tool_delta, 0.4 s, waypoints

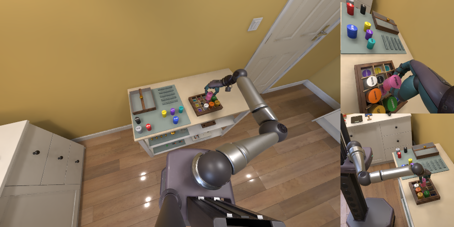R 307 671 580, 0 100 -1, -88 1 48, 33, tips 15 23 124, 25 70 125, 5 70 125, -10 42 56, -22 42 51. Base. Camera 813, 0 86 51, 100 0 0

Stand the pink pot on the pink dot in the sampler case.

R485491511500500500485t505542482i496476492m500479491r500500500l501499501 B500500500
